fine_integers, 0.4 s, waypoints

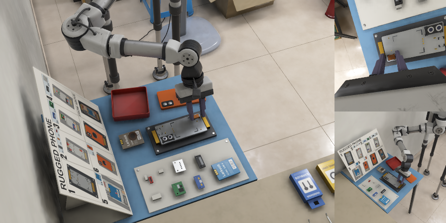R 739 0 44, 35 0 -94, -1 -100 0, 29. Camera 1444 -334 1126, -56 18 -81, 34 94 -2
73888,20,4361,-30890,156,-5619,2863

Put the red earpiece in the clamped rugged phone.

73895,-244,4956,-30849,68,-5647,2303
